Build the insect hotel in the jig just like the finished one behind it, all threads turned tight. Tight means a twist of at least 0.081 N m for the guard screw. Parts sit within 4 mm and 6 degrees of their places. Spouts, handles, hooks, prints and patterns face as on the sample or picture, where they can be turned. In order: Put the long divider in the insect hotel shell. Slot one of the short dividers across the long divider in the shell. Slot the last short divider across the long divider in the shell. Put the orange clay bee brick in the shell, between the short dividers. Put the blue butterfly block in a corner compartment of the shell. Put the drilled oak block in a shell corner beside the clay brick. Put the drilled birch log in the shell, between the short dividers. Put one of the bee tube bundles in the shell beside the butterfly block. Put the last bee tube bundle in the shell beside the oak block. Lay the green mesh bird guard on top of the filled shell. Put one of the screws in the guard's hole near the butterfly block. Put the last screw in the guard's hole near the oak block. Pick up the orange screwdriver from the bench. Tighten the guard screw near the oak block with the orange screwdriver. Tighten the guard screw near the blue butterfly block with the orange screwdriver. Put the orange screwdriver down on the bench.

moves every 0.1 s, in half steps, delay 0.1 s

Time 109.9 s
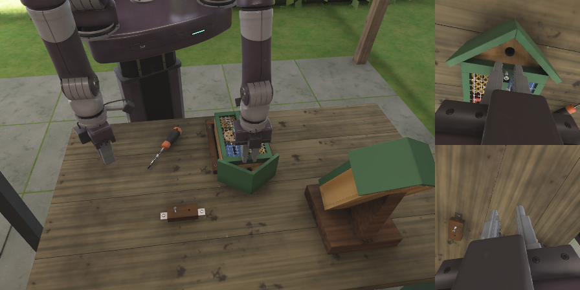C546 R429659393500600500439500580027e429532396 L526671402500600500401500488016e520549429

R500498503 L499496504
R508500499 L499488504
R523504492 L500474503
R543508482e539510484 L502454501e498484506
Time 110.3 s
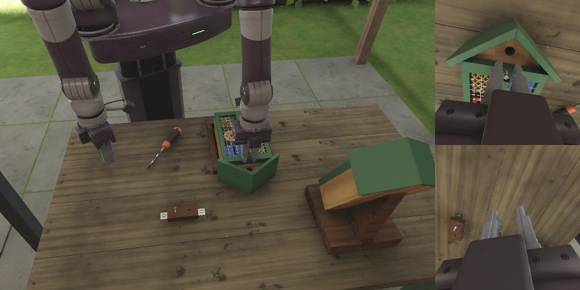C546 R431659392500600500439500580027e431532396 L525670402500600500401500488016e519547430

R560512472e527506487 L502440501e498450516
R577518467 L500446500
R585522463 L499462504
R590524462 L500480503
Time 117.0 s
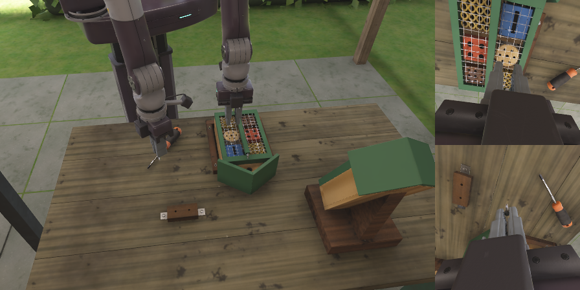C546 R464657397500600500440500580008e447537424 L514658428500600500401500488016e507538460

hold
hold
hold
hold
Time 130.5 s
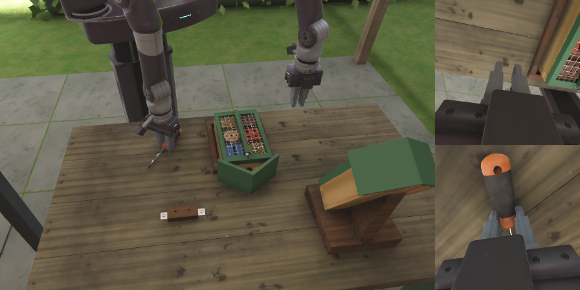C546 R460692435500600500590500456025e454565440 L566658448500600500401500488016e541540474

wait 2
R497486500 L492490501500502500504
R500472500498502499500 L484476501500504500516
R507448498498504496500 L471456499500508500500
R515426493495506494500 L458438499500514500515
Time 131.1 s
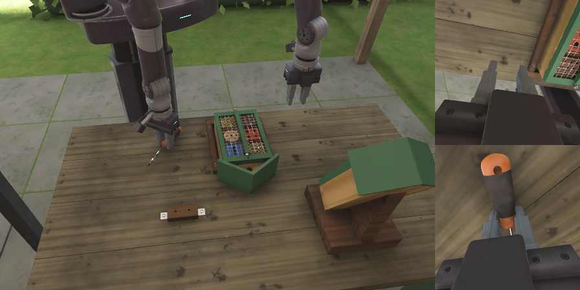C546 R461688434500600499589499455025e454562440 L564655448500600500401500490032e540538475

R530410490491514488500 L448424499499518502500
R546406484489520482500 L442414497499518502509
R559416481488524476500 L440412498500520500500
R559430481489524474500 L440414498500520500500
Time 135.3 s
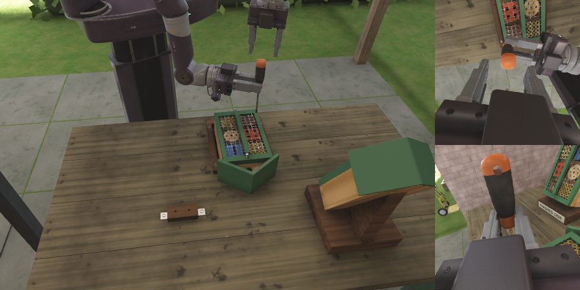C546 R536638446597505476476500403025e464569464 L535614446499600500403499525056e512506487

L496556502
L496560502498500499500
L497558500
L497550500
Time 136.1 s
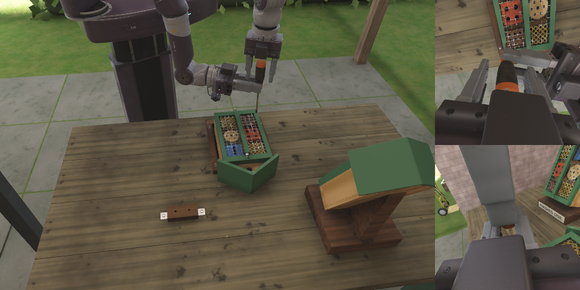C546 R536638446597505476476500403025e464569464 L534633446500600500403500525056e517516479

L497498500500500500460
L497498500500500500460
L497498500500500500460
L497496500500500500490
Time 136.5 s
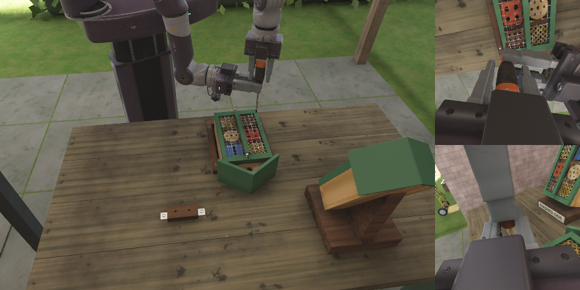C546 R536638446597505475475499403025e464569464 L534634446500600500403500525027e517516479

L497496500500500500490
L497496500500500500490
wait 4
R499498502500500500521
hold
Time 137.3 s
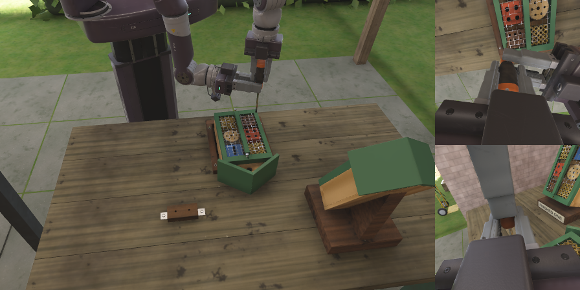C546 R536638446597505475475500403033e464569464 L534633446500600500403500524027e517516479

hold
L499498502
R490498503
R476498505
R459498502500502500500
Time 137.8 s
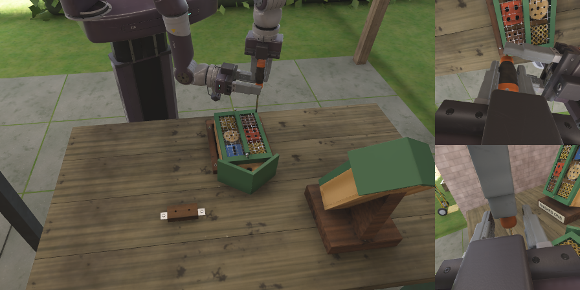C546 R535638446597505475475500403046e463568464 L534633446500600500403500525027e517516479

R437498484501508498500e492494487 Le499500502
R429500458501514498500e495496474 L492498504500498500500
R440500426498522499500e499498457 L484498508500490500500e498498499
R452498403498526499500e495500449 L474500515501482498500e484494508
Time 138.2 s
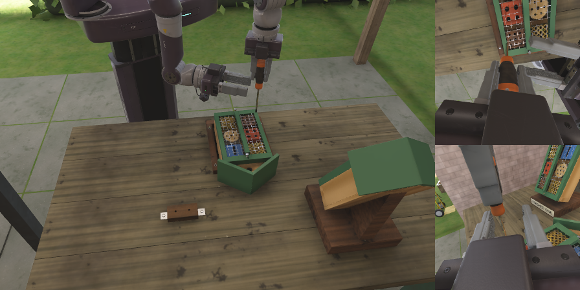C546 R523638440595505469469500405046e462567459 L534633447500600500403500523027e517515479

R453498396500528500500 L462498524501472498500
R447496396500530500500 L453496530500466500500
R442498400500530500500 L449496532500464500500
R439498405498528499500 L453500530500466500500
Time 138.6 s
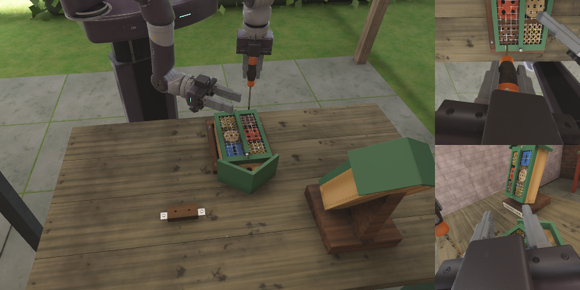C546 R513638419587505451451500413046e458567449 L526633451500600500400500502027e511513482

R435498410498528499500 L463500523500472500500
R438500419500526500500 L474498515502466501500
R446500435500522500500 L487498508500436500500
R458498452500518500500 L495498504500406500500
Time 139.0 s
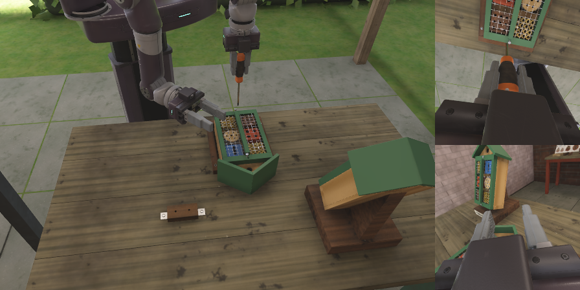C546 R501638401577505436436500423046e452567441 L519633456500600501403501476027e508512483

R471498471500512500500 L499498502500394500500
R482498484500506500500 L500498503500394500500
L500498503498392499500
R496498499500502500500 L499498502498392499500
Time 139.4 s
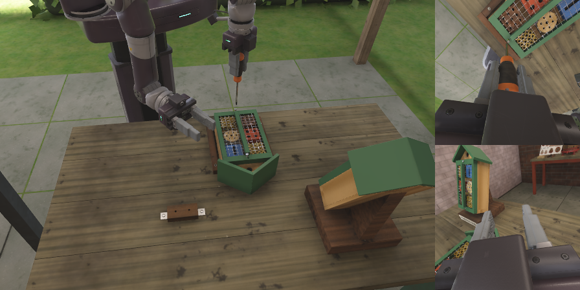C546 R496638395572505431431500428046e450567439 L519633456500600501447501415027e508512483

R499498502 L499498502500394500500
L499498502500392500500
L499498502500392500500
L499498502500392500500
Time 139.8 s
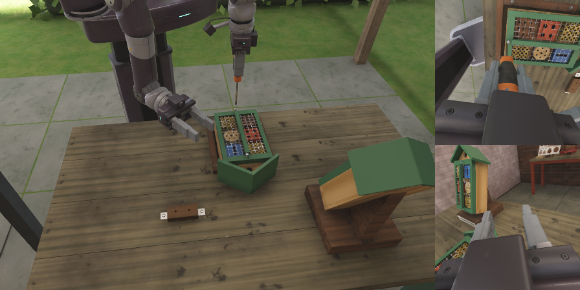C546 R496638395572505430430500428046e450567439 L519633456500600500522500402027e509512483

L499498502501394498500
L499498502501394498500
L497498500500392497500
L499498502498392499500
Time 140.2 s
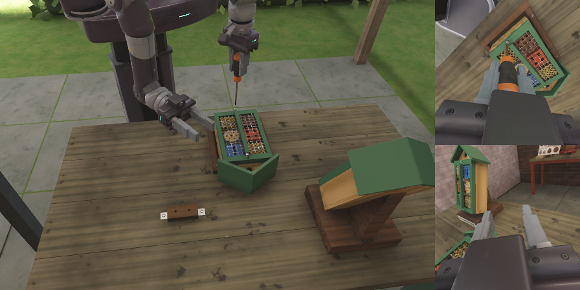C546 R496638395572505430430500428046e450567439 L519633456500600501584501446027e508512483

L499498502498392499500
L499498502500410500500
L499498502500448500500
hold
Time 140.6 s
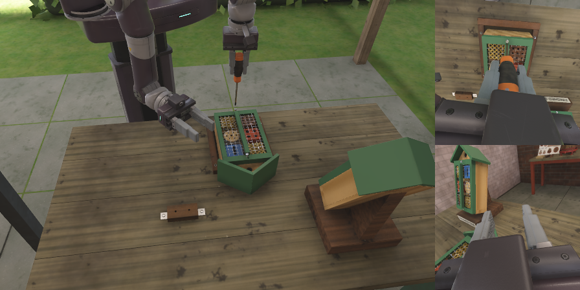C546 R496638395572505430430500428046e450567439 L519633456500600500599500512027e509512483

hold
hold
hold
R500498503
hold
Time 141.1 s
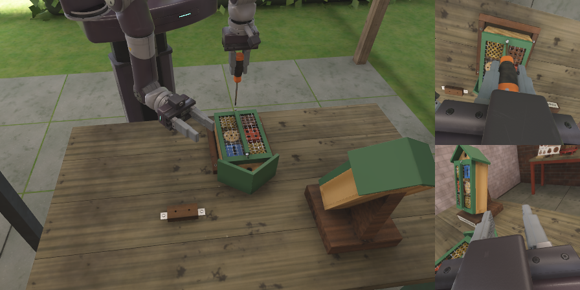C546 R496638395572505430430500428046e450567439 L519633456500600500599500515027e509512483

hold
hold
L499504502
L499512502
L500516500
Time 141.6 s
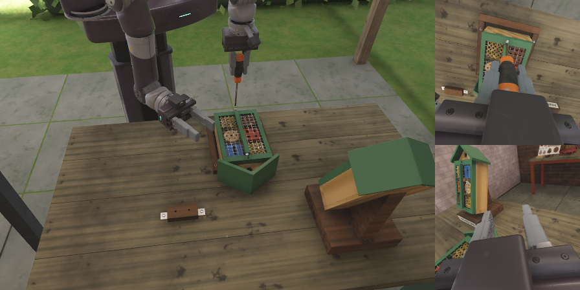C546 R496638395572505430430500428046e450567439 L519635456500600500599500515027e509513482

L500516500
L499516502
L499512502
hold
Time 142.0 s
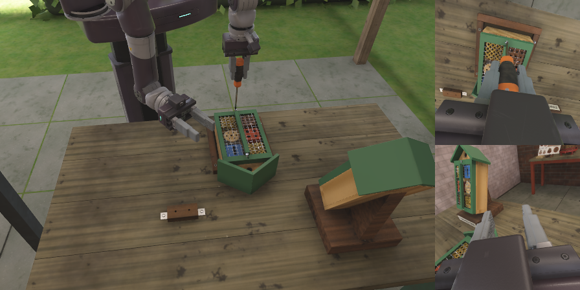C546 R496638395572505430430500428046e450567439 L519638455500600500599500515027e510515480

hold
hold
hold
L499508504
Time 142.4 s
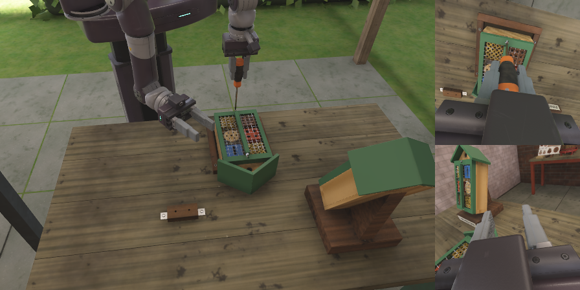C546 R496638395572505430430500428046e450567439 L519638455500600500599500515027e510515480

L498508503501504498500
L498508503501540498500
L499508504500580500500
L499508502502604501500
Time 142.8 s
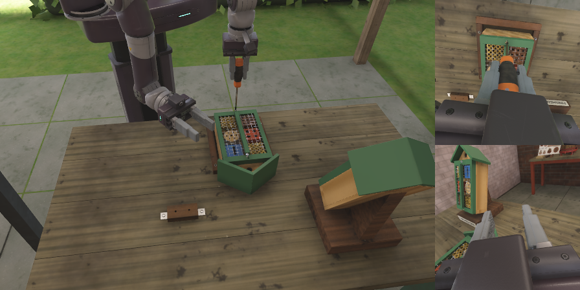C546 R496638395572505430430500428046e450567439 L519638455501600500599499487027e510515480

L496508502502610501500
L495508504502610501500
L495506504502608501500
L498506503502608501500
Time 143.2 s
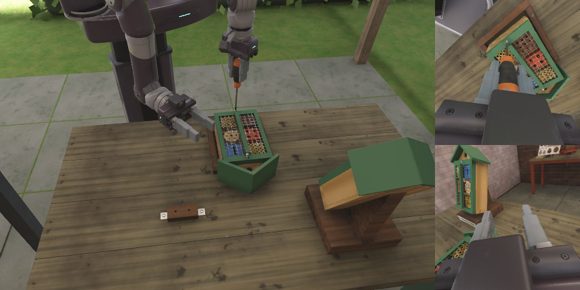C546 R496638395572505430430500428046e450567439 L519638454501600500561500421027e509515479

L498506503502610501500
L499506504500610503500
L495506506500610500500
L495506506500610500500
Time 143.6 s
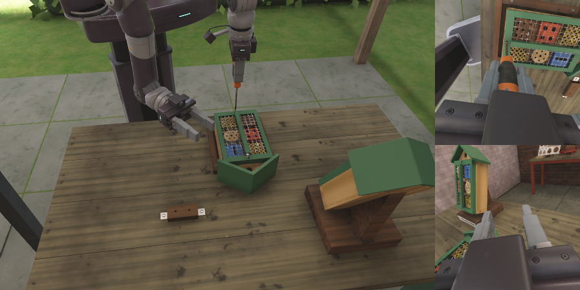C546 R496638395572505430430500428046e450567439 L519638455500600500487500401027e509515479

L496508505502610501500
L496508505502610501500
L497508508500610500500
L497508508500610500500
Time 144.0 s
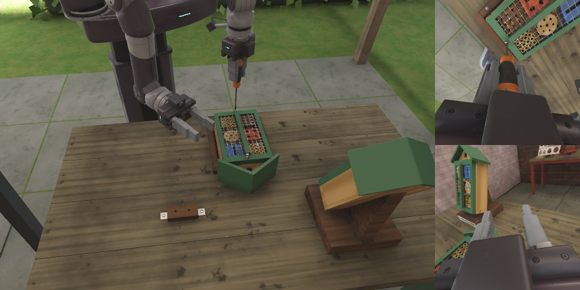C546 R496638395572505430430500428046e450567439 L518638455501600500420500440027e509515480

L499508504502608501500
L501508506502608501500
L501508506502610501500
L501508506500610500500
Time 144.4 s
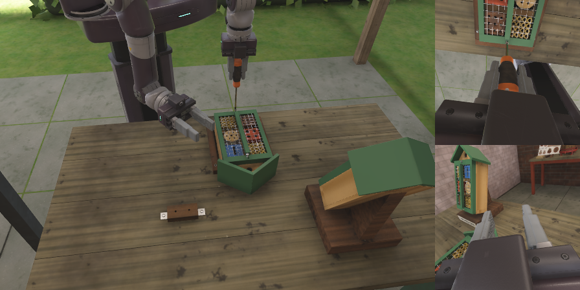C546 R496638395572505430430500428046e450567439 L518638455500600500401500514027e509515480

L501508506500610500500
L501508506500610500500
L499508504500610500500
L500508503500610500500
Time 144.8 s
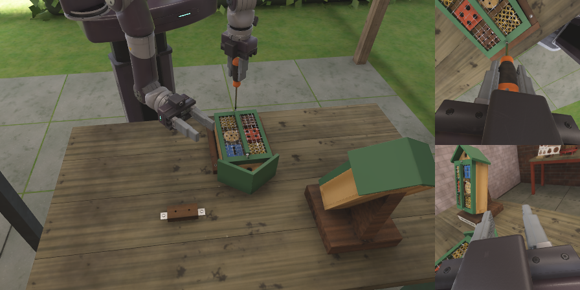C546 R496638395572505430430500428046e450567439 L518638456500600500432500574027e510515480

L500508503500610500500
L500508503500610500500
L500508503500610500500
L500508503500610500500
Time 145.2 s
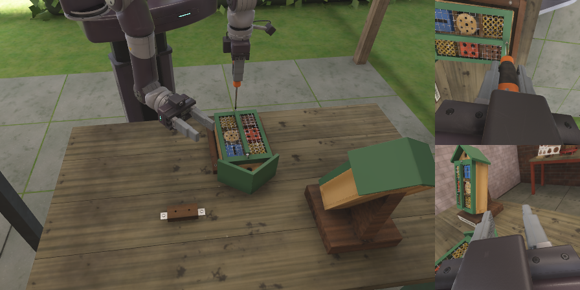C546 R496638395572505430430500428046e450567439 L519638456500600500515500599027e510515480

L500508503500610500500
L503508502499608502500
L503508502499604502500
L499508502500570500500
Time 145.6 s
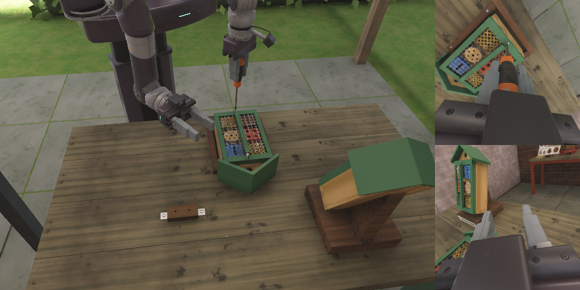C546 R496638395572505430430500428046e450567439 L519638456500600500579500561027e510515480

L497508500501530498500
hold
hold
hold
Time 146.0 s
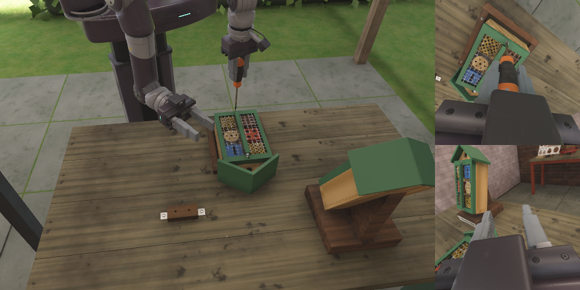C546 R496638395572505430430500428046e450567439 L519638455501600501587499550027e510515479

hold
L501496506499496502500
L498484503500486500500
L499482502500450500500
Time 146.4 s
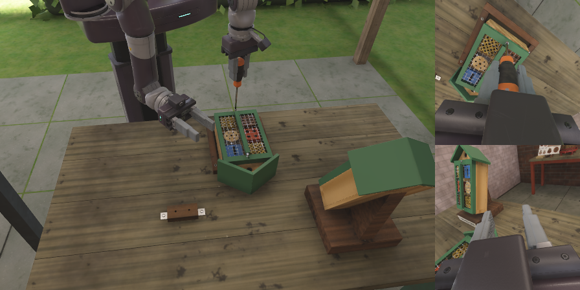C546 R496638395572505430430500428046e450567439 L519637455500600500584500554027e509514480

L498490506500414500500
L495498506498394499500
L496498502501390498500
L496498499501390498500
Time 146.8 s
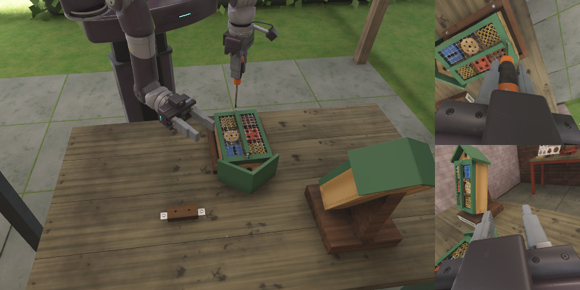C546 R496638395572505430430500428046e450567439 L519636456500600500530500595027e509513481

L499498502500390500500
L499498502500390500500
L498498503500390500500
L494500501501390498500
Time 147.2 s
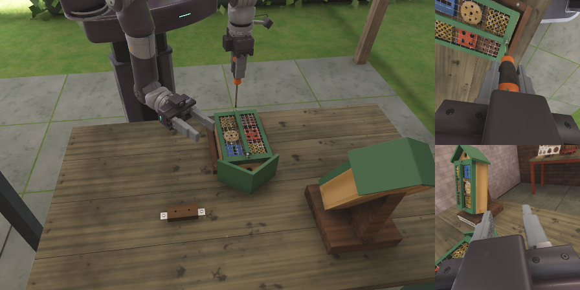C546 R496638395572505430430500428046e450567439 L519636456500600500452500588027e509513481

L496498499501390498500
L497498500500390500500
L497498500498392499500
L500498500500390500500
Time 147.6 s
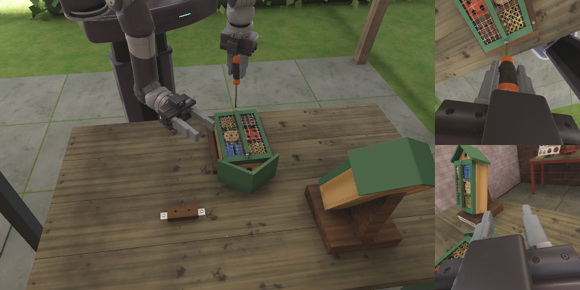C546 R496638395572505430430500428046e450567439 L518636456500600500404500528027e509513481

L497498500500390500500
L498500499500390500500
L497500498501390498500
L500498500500390500500
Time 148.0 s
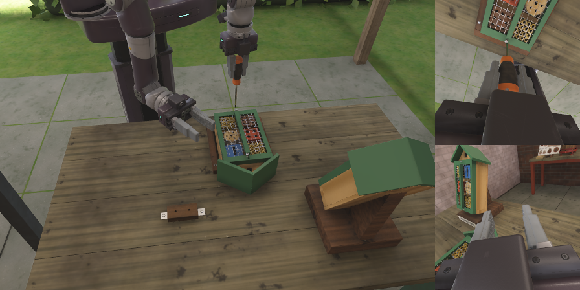C546 R496638395572505430430500428046e450567439 L518636455500600501413500450027e509514480

L499498502498390499500
L500498503498390499500
L502498501500390500500
L502498501500390500500
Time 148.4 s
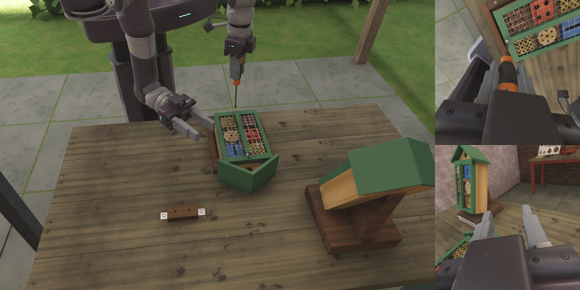C546 R496638395572505430430500428046e450567439 L518636455500600500475500403027e509513481

L500498500501390498500
L500498500501390498500
L500500503498398499500
L498508503498436499500
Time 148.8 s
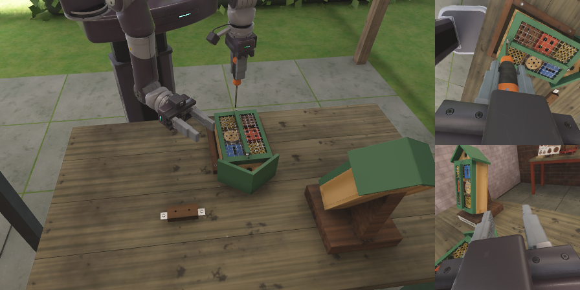C546 R496638395572505430430500428046e450567439 L519636455500600500551500414027e509514481

L499516502500484500500
L499512502500540500500
L498510503500584500500
L498510503500608500500
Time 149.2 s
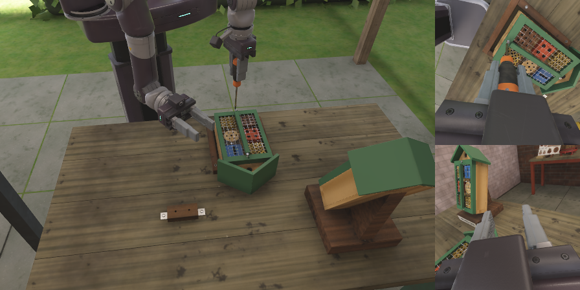C546 R496638395572505430430500428046e450567439 L518637455500600500534500406027e509515480

L498510503500614500500
L498510503500614500500
L499510502502612501500
L498504503500614500500
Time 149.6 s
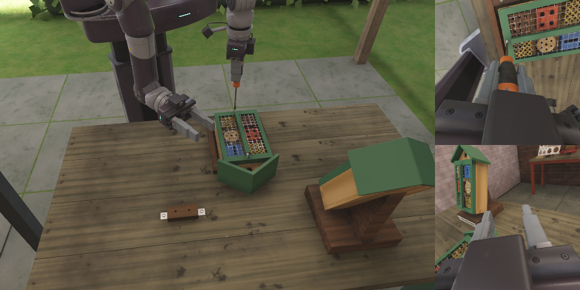C546 R496638395572505430430500428046e450567439 L518638455500600501455500411027e509515479

L498504503500612500500
L499506504500612500500
L500506503500612500500
L501506506497612500500
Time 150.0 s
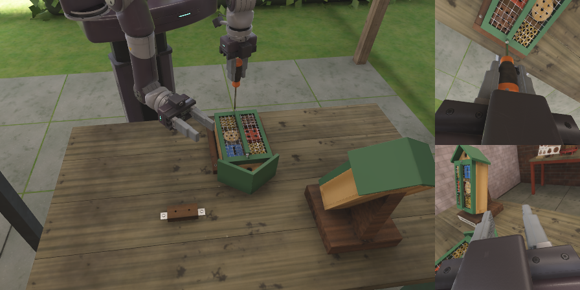C546 R496638395572505430430500428046e450567439 L518638455500600501405500470027e509515479

L499506504497612500500
L503506502499612502500
L502506501500612500500
L500506503498612499500
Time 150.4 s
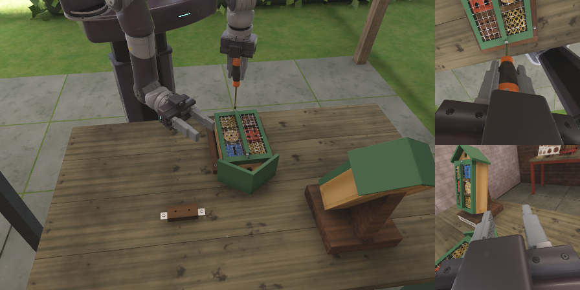C546 R496638395572505430430500428046e450567439 L518638456500600501412499548027e509515479

L502506504497614500500
L499506504497614500500
L502506504497612500500
L503506502497612500500
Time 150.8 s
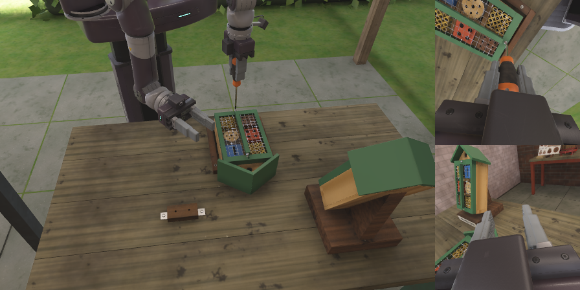C546 R496638395572505430430500428046e450567439 L518638456500600501474499597027e509515480

L504506498499612502500
L501506496500614500500
L501508498497612500500
L497508500497612500500
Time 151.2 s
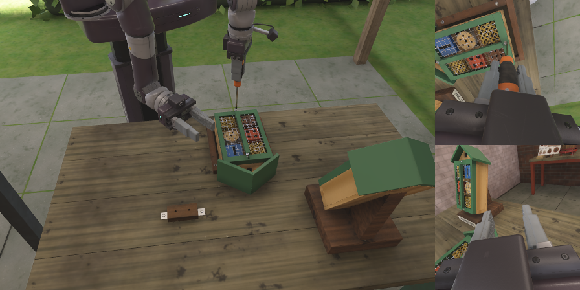C546 R496638395572505430430500428046e450567439 L519638456501600501552499586027e510515479

L497508500499606502500
L498508499500568503500
hold
L496508502499506502500
